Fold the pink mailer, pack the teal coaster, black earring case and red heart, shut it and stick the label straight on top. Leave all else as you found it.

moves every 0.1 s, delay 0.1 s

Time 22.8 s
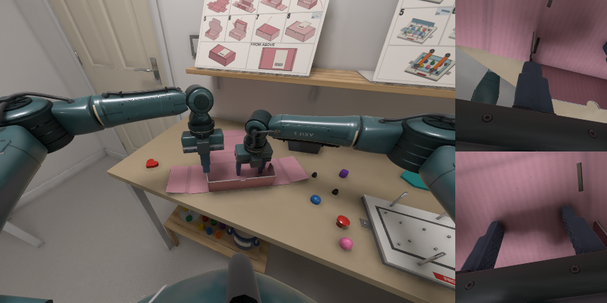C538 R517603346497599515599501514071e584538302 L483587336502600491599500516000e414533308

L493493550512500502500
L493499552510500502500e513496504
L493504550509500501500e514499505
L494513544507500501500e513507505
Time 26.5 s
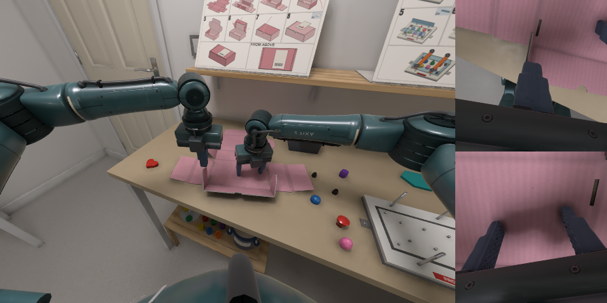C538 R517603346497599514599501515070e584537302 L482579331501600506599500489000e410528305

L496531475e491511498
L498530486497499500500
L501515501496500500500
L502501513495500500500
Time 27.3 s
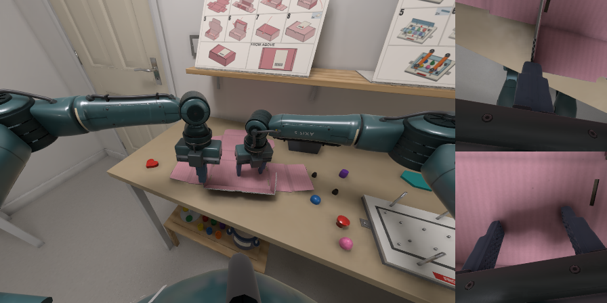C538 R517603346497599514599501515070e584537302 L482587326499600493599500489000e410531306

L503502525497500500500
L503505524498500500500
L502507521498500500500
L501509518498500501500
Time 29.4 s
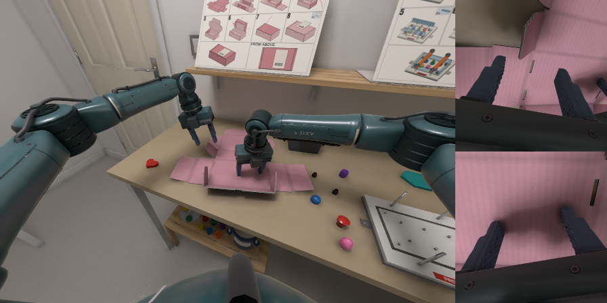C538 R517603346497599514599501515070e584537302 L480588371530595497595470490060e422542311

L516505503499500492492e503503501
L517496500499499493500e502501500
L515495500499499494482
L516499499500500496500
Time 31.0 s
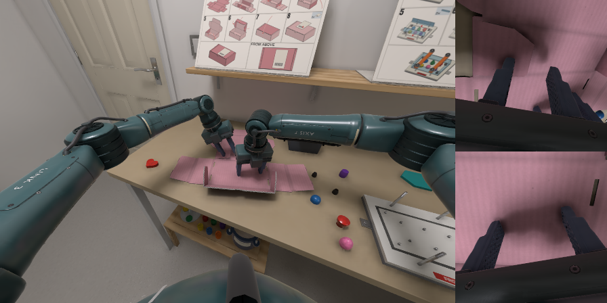C538 R517603346497599514599501515070e584537302 L501597370543590496590457491039e432548313

Re498505501 L479481506501500507503e496480500
L474490519503500511500
L472498532506499513494
L482503536507498513500
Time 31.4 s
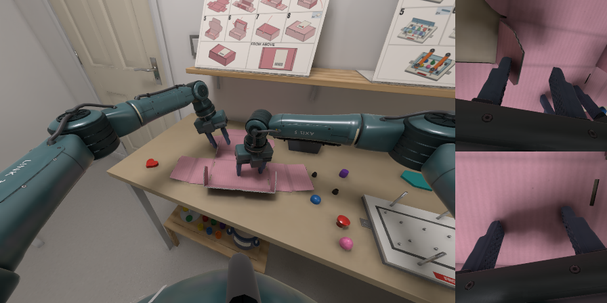C538 R517603346497599514599501515070e584537302 L493589374534594498593466490047e431541313

L492504535507498513484
L499506524506499512500
L501507512505500509481
L501508507505500507500
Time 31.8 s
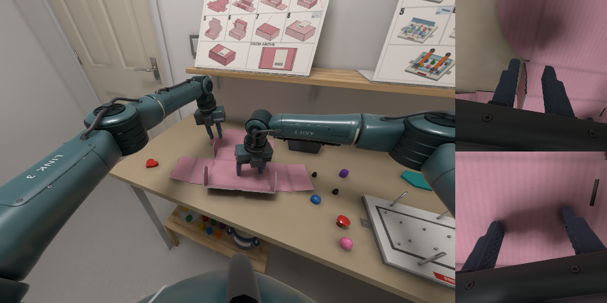C538 R517603346497599514599501515070e584537302 L487590387515599509599486490023e449539314

L501508505505500507481
L502509504504500507500
L501508504504499506500
L501506503503499504500
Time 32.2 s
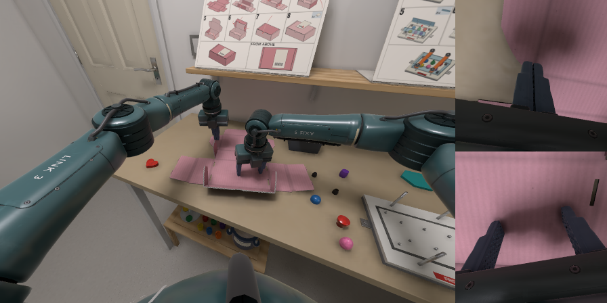C538 R517603346497599514599501515070e584537302 L488593389505599516599497489000e451539314

hold
L500502502
hold
hold
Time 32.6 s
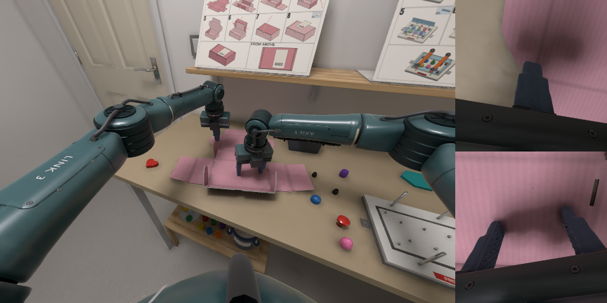C538 R517603346497599514599501515070e584537302 L488594389502598518599500490000e451539314

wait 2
L500503502
L500504502
hold
L500503502
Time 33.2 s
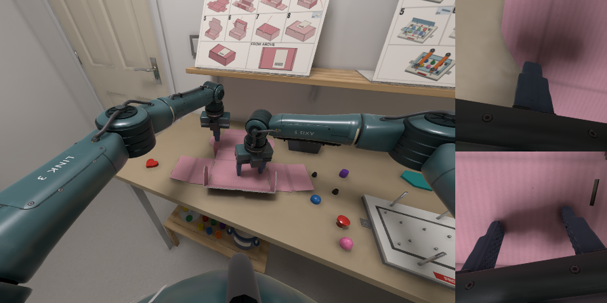C538 R517603346497599514599501515070e584537302 L488594389502598518599500490000e451540314

hold
hold
L499510498
L499517494
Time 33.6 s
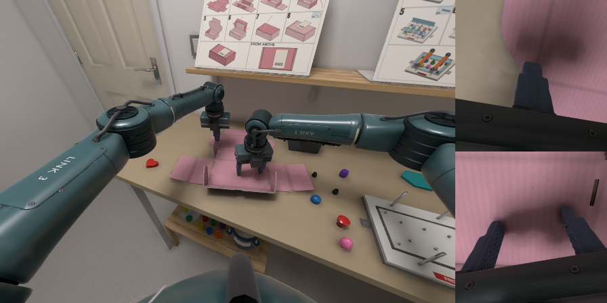C538 R517603346497599514599501515070e584537302 L488596389502598518599500490000e450540314

L498512491
L498500488e477492500
L498489489502500500500
L499485489504500500500
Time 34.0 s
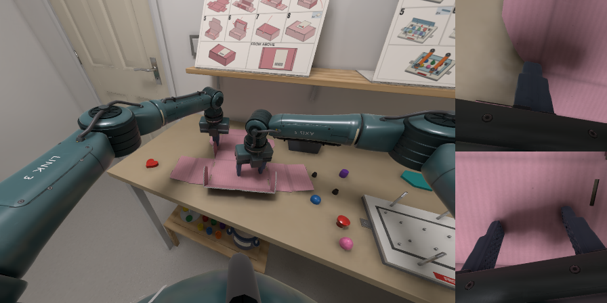C538 R517603346497599514599501515070e584537302 L487597384502598519599500490000e443540314

L499484487505500500500
L498485484505500499500
L498489480504500499500
L498492478504500500500
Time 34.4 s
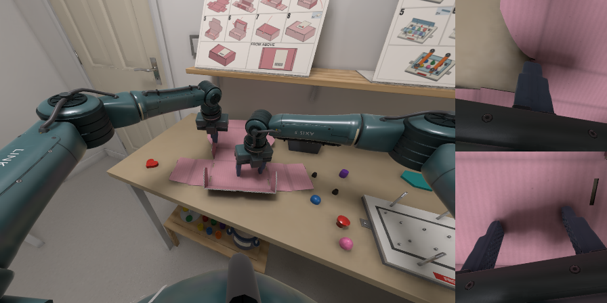C538 R517603346497599514599501517071e584537302 L487588379503596529600500490000e431534313

L499498475504501500500
L498503474503501500500e477492492
L497508474503500500500
L497512476503500500500
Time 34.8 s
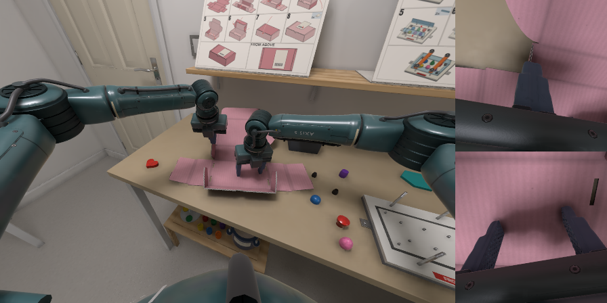C538 R517603346497599514599501517071e584537302 L486584370504592538599500489000e421529310

L497515479502500500500
L498517483502500500500
L498518487502500500500
L498518490501500500500
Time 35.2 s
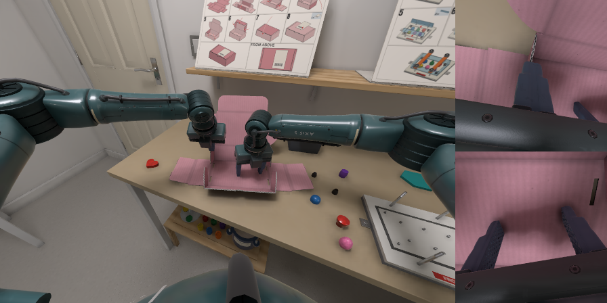C538 R517603346497599514599501517071e584537303 L485586360505589546599500489000e413528307

L498515496
hold
hold
L499512501500499500500
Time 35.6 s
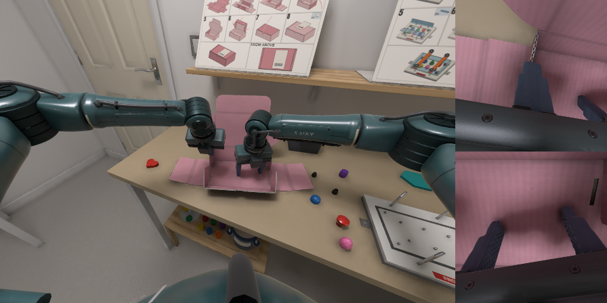C538 R517603346497599514599501517071e584537302 L485587357505589546599500489000e412528306

L498514497500498500500
L497514495500498500500
L497512495501498500500
L498510498
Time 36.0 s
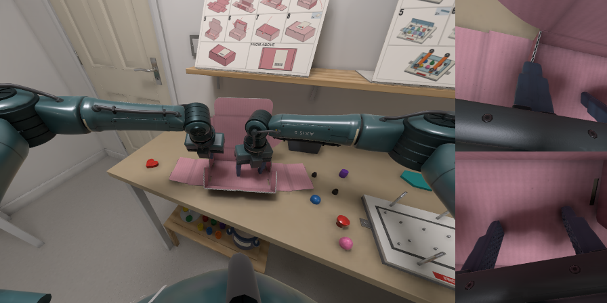C538 R517603346497599514599501517071e584537302 L484589354505588547600499491000e411529306

Le501498500
hold
hold
R506495498500516500497
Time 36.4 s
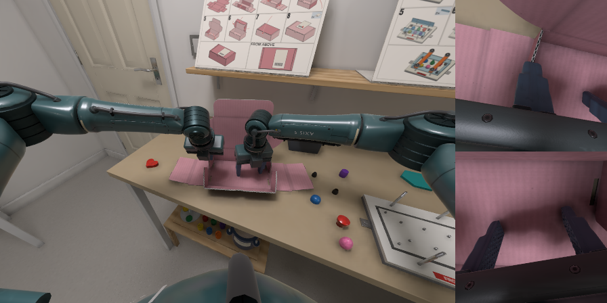C538 R517603346497599514599501517071e584537302 L484590354505587549600499492000e411528306

R511476494499530501489
R510463492499535504500 L499507502498499501500
R508465490499535507492
R508472490498534509500
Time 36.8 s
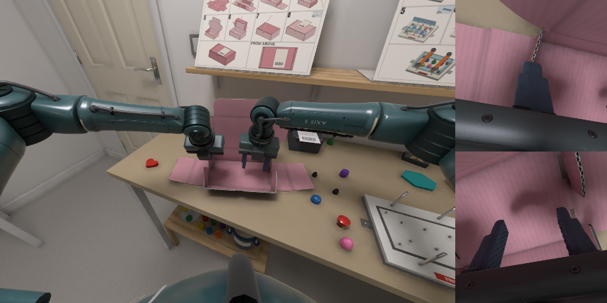C538 R521592342498599513597505475056e587532300 L484589353504588548600500493000e411528305

R508478490498534509494
R510483490498534509500
R511487490497534509493
R512490490497534510500
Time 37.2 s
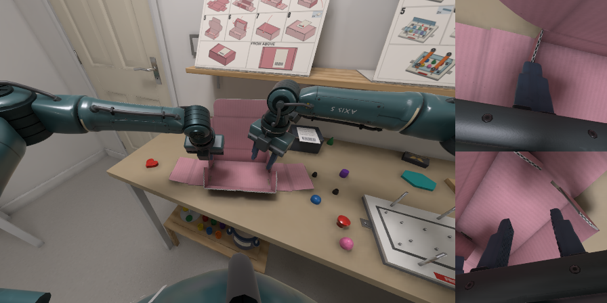C538 R525583338491599513571515431042e595528295 L484590353504588548600500493000e411528305

R512493490498534509495
R512496488498534509500
R511500487498533509495
R511503487498531509500
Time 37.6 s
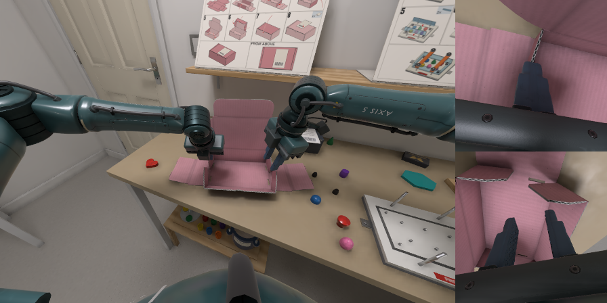C538 R531579332484597516519519404029e607529288 L484590353504588548600500493000e411528305

R510507489498528508500e517501485
R506514494498518505500
R503519501499508502500
R502514509499503499500
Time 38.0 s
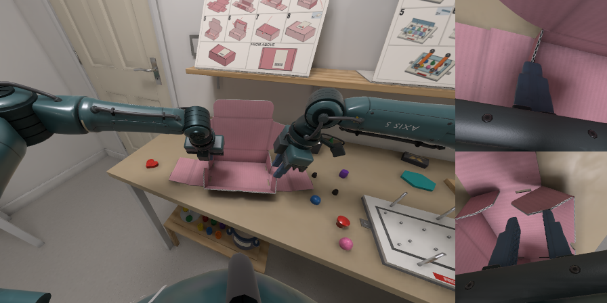C538 R534585329481596519490517402029e612531284 L484590353504588548600500493000e411528305

R502505516498501497500
R502505519497499496500
R502507519496499496500
R502509518495499496500
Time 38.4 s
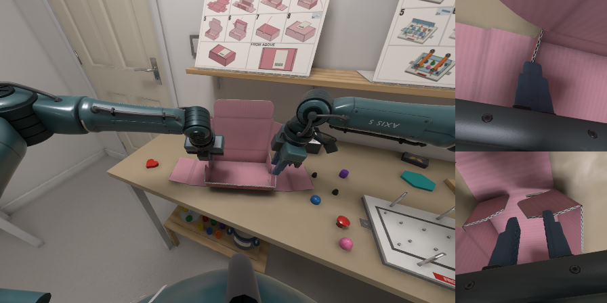C538 R535586336485598516490514402029e607531288 L484590354504588548600500493000e411528305

R502511518493499496496
R501513516491498496500
R501513513490498496500
R501509508
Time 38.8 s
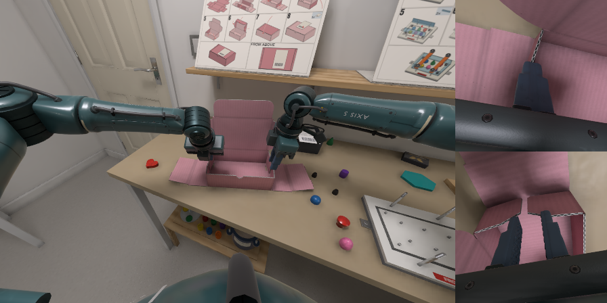C538 R535588342490599505492504400025e601532292 L484590353504588548600500493000e411528305

R501506503498499499500
hold
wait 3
R501506503500499499497
hold
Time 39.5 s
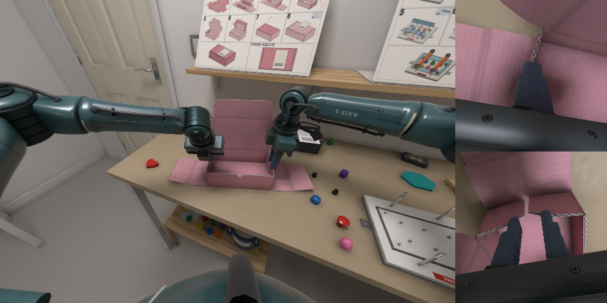C538 R535589343491600501492500400025e598532295 L484590354504588548600500493000e411528305

R501506503
L498505501497500500500
R500505502 L492493500490500500500
R500504502 L483480497483500500500
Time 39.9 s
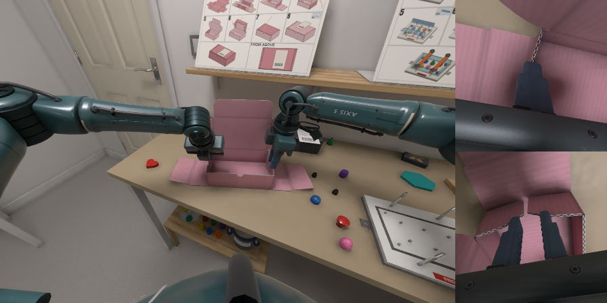C538 R535589343491600501493500400023e598532295 L484590354504588547600499492000e411528305

R500503502 L470480491483501498500
R500502501 L458492486484501497500
L451504490483501496500
L450512497483501495500
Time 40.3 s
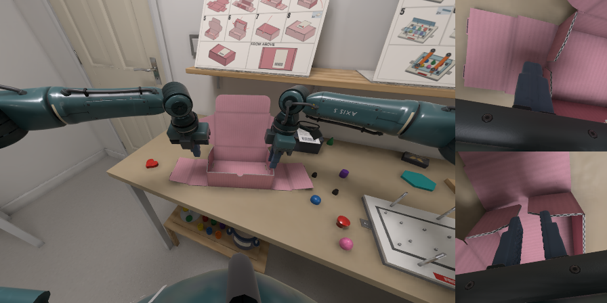C538 R535589343491600501493500400022e598532295 L471584349507597525600495492000e402527300

L451518503484501496500
L455521507486501496500e487512491
L473514505492501498500
L491505502497500500500
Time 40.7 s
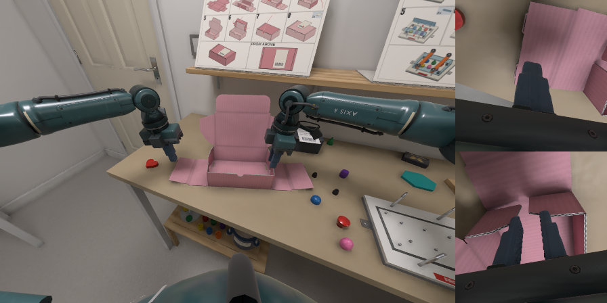C538 R535589343491600501493501400022e598532294 L450590350514599502599486493000e392533293

hold
hold
hold
hold
L501499500
